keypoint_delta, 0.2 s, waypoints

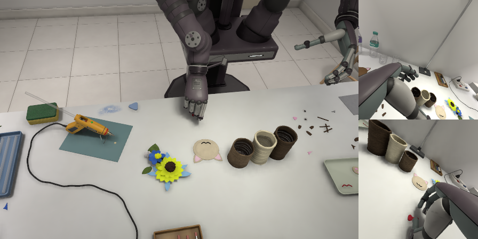R 105 704 617, 0 100 -3, -1 -3 -100, 12, tips 16 21 122, 16 62 123, 7 35 80, -9 32 70, -22 32 62. L 406 444 599, -80 51 -32, -41 -8 91, 114, tips 15 24 137, 21 -109 141, 4 -109 141, -13 -110 136, -28 -111 118. Camera 722, 4 77 64, 100 -5 0

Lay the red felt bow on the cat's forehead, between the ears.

R498512508500501504499500495t500500500i500500500m500500499r500500499l500500500 L500500500499500500500500500
